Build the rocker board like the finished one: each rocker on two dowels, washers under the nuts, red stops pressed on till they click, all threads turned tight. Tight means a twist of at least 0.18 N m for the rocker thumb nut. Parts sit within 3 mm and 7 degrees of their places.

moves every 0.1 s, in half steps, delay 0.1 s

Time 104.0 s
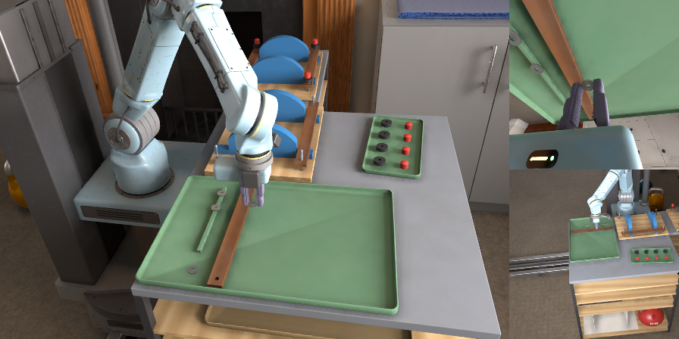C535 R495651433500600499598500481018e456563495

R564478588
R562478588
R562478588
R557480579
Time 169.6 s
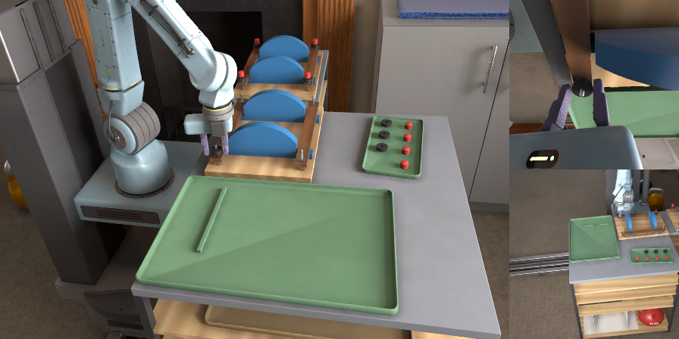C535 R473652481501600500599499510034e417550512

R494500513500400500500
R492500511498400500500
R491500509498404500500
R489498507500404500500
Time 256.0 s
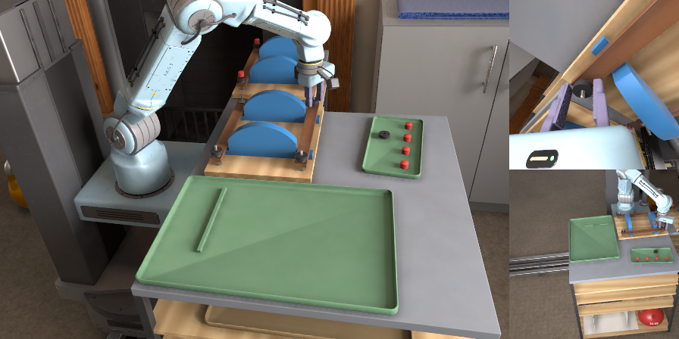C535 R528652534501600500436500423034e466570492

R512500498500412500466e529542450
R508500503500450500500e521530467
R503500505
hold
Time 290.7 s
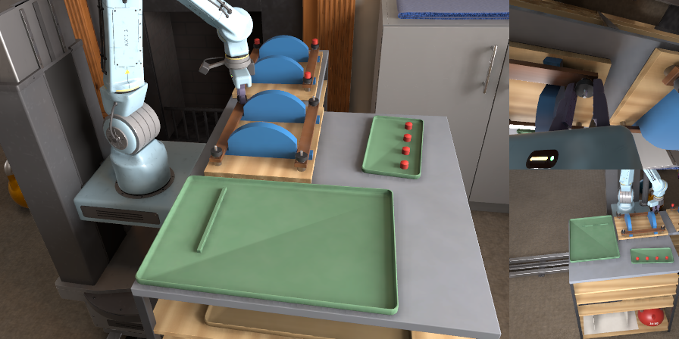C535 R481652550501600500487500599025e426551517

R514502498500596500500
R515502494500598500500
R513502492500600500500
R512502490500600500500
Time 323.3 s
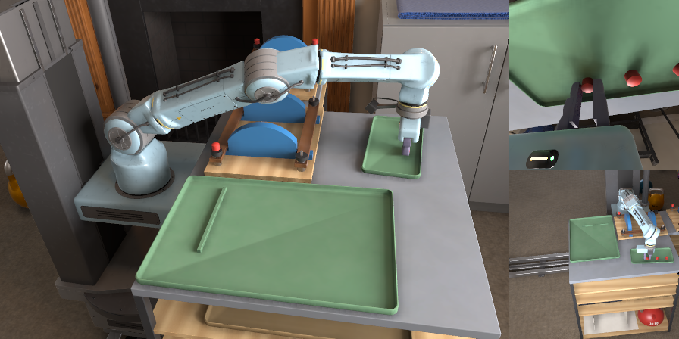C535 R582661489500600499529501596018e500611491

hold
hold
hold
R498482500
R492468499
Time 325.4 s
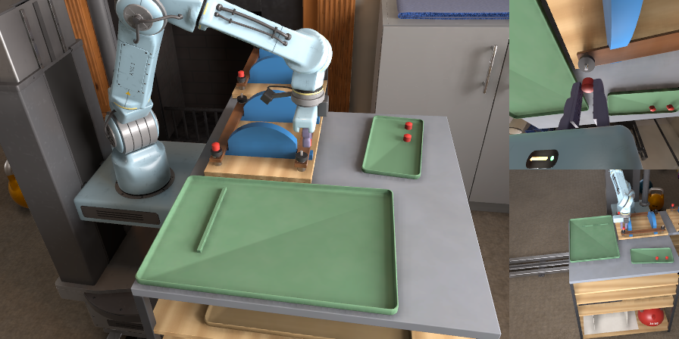C535 R521642472500600500519500598017e445563479

hold
hold
hold
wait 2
R494500501
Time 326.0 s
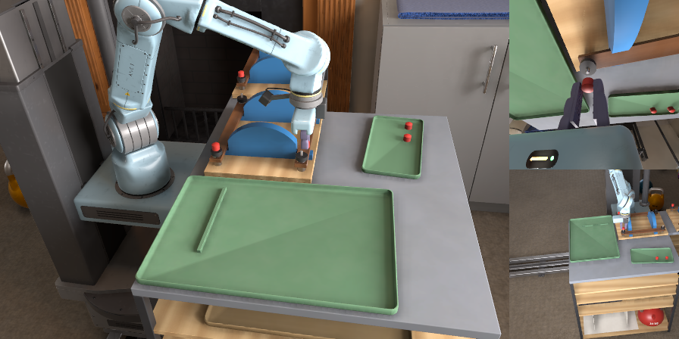C535 R520643472500600500519500598017e444563478

R490502503
R490504503
R492506501500500498500
R494506501
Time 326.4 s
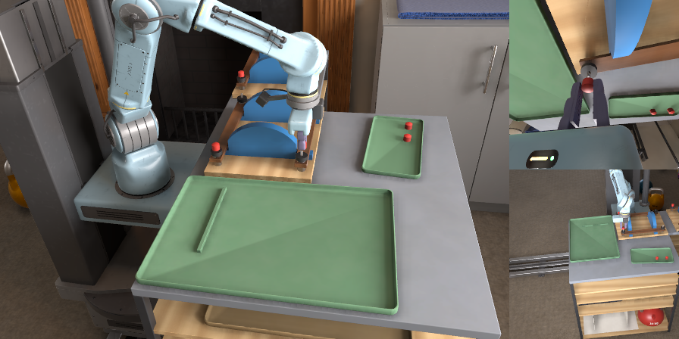C535 R519643473500600500519500598017e443563479

R496508501
R500510500
R504510499
R502508498
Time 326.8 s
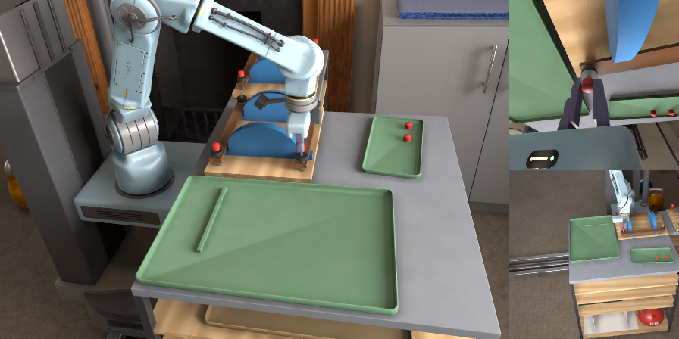C535 R518645473501600500519500598017e442563479

R500506500
hold
R500502500
hold
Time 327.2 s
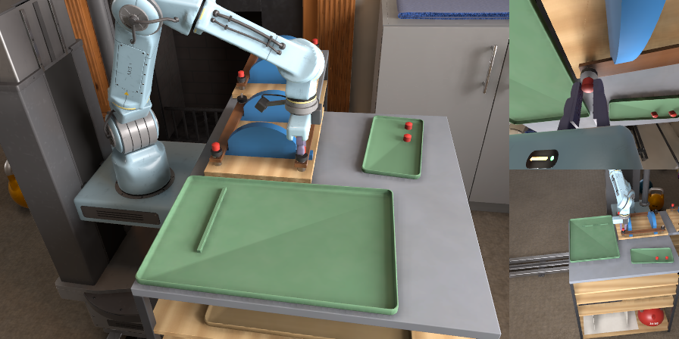C535 R518646473501600500519500598017e443563478

hold
R500508500
R500514500
R500516500
R500518500
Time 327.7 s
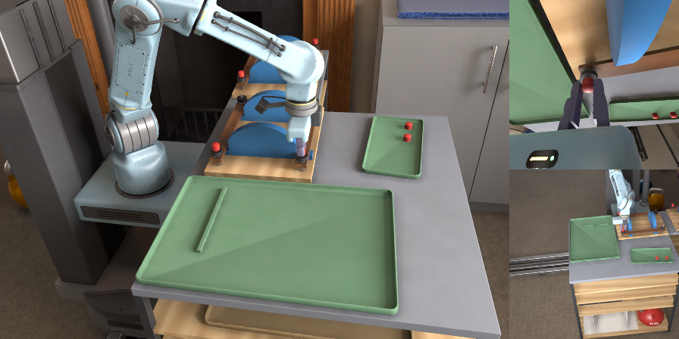C535 R518647473501600499519500598017e443563478

R500522500
R500524500
hold
hold
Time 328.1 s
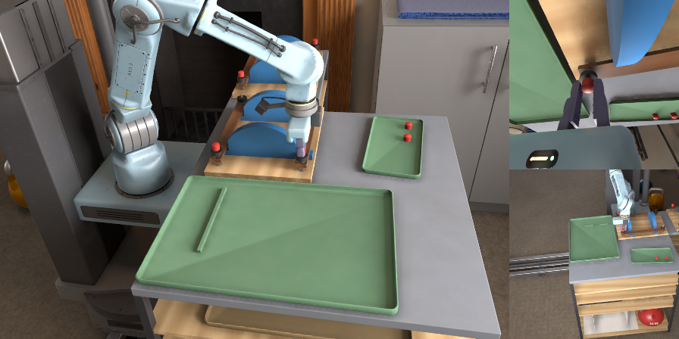C535 R518648473501600499519501598017e444563478

hold
R498510500
R498502500502500502510
R498500500502500502507
hold
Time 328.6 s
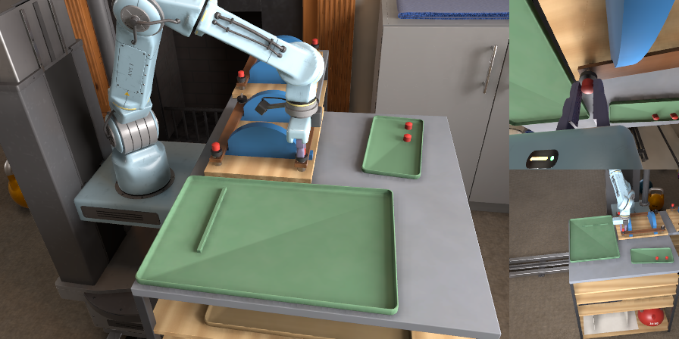C535 R518648473501600499519501598022e444563478

hold
hold
hold
R502482500
R503466505498500500503
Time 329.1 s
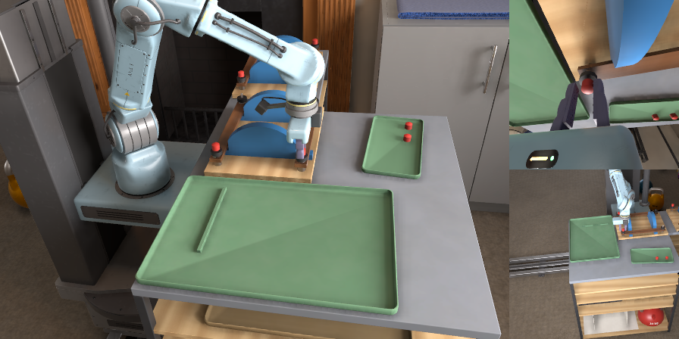C535 R518648473500600500519500598024e444564478

R516472514498500498500
R533490523500502498500
R558504535500502498500
R574510547499504496500
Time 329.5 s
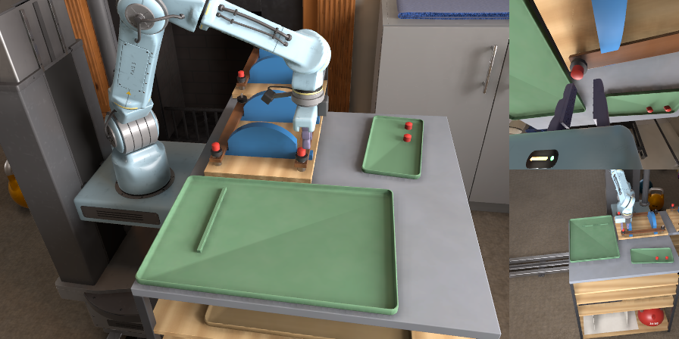C535 R523643476501600499520501598027e445563480

R585514557499504496500e571534500
R589512557499504496500e574540505
R591514555499504494500e575542513
R589514557499504494500
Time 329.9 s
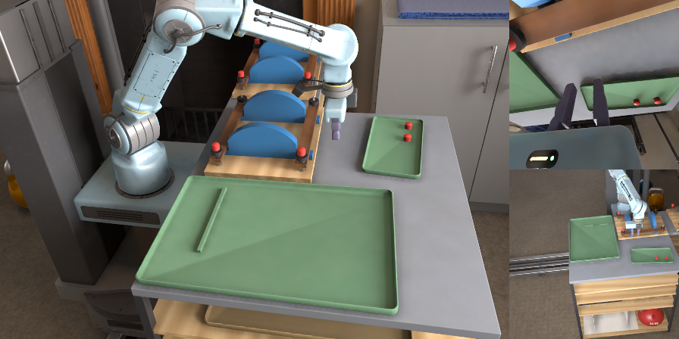C535 R542646489504600498523501597027e460570480

R589514557499504494500
R589514557
R587512555499504496500
R589514555499504494500
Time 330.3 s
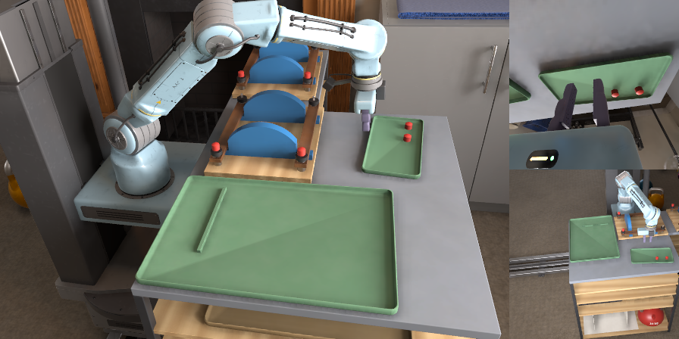C535 R562649501508600497525501597027e477581487

R589514557499504494500
R587514555499504494500
R578512550499502494500
R569510542499502496500
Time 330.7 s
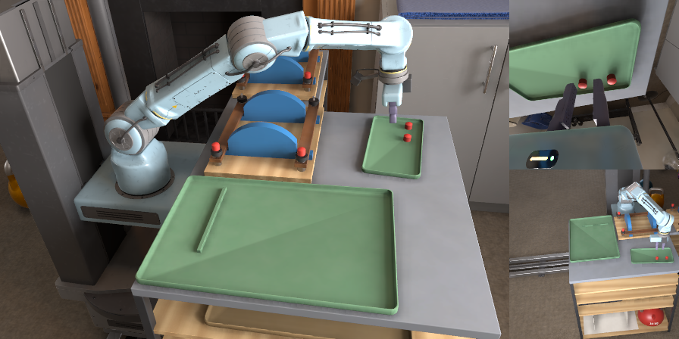C535 R581651513512599496528500596027e493595499

R548514529499502496500
R528520516
R512514504
R504508503
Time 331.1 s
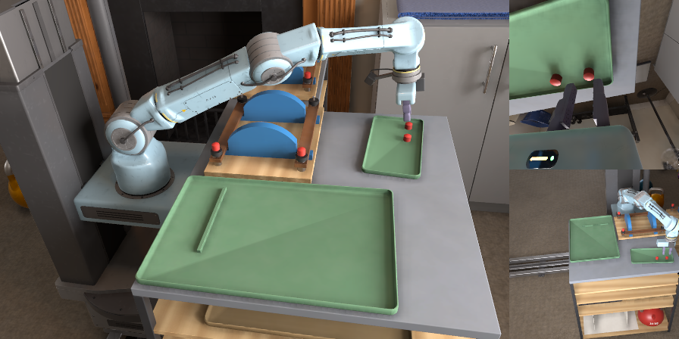C535 R590655519514599495529501596027e502608509

hold
hold
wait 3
R502502500
R502506498
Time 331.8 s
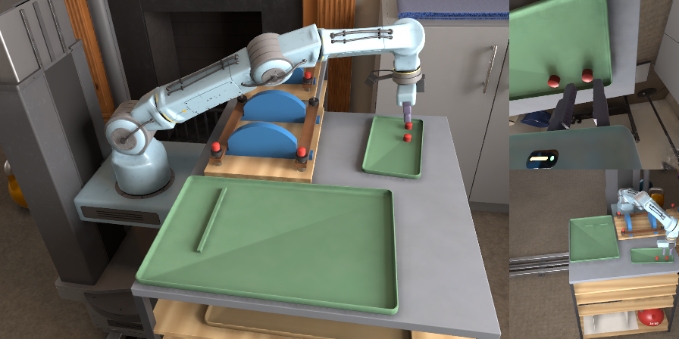C535 R590655519514599495529500596027e502609509

R502514498
R502520498
R502524498
R503522496500502500500
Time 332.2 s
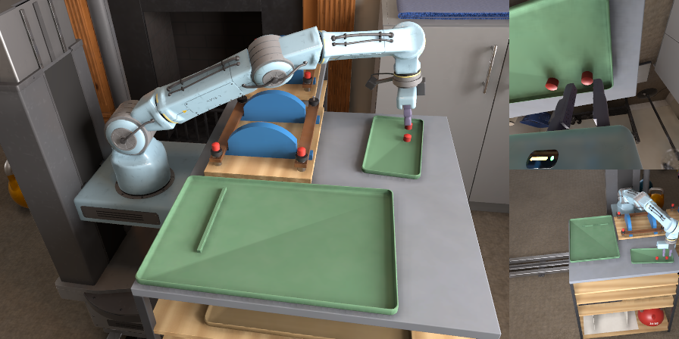C535 R590658519514599495529500596027e503610509

R503514496
R500508498
hold
hold
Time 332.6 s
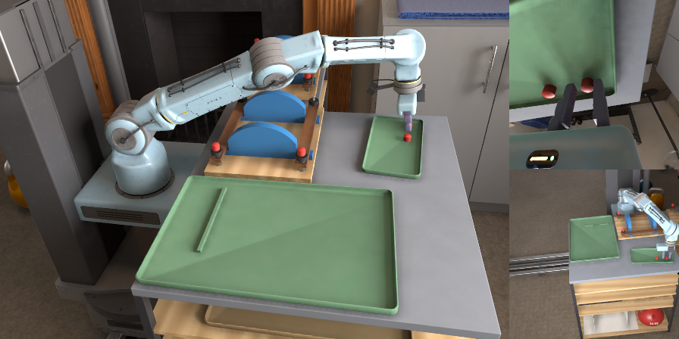C535 R591661518514599495530501596027e503611508

hold
R500500500500500500473
hold
hold
hold
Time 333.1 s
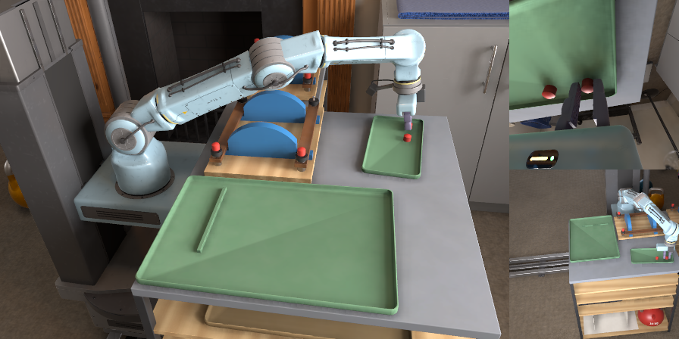C535 R591661518514599495530500596018e503611508

hold
hold
hold
hold
R498484500
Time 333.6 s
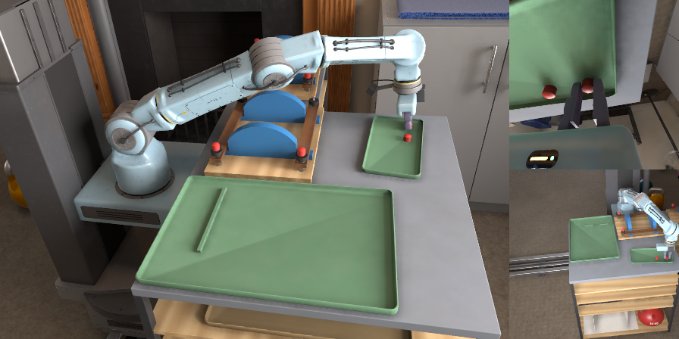C535 R591661518514599495530500596017e503611508

R494468501
R475466508500498500500e480460485
R453476518
R434476523500496500500
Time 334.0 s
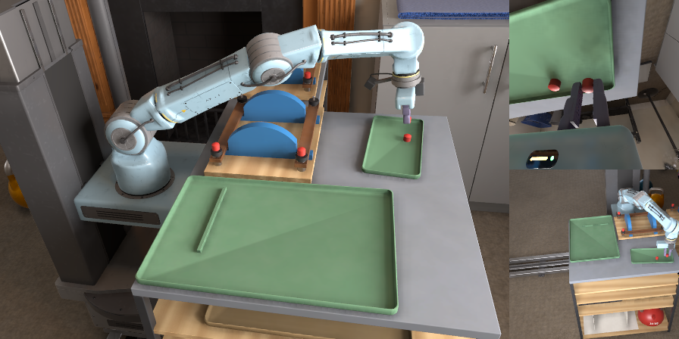C535 R588657519514599495529501596017e501606507

R419476529500494500500
R411474532500494500500
R406472535502496502500
R404474535502496502500e433430488
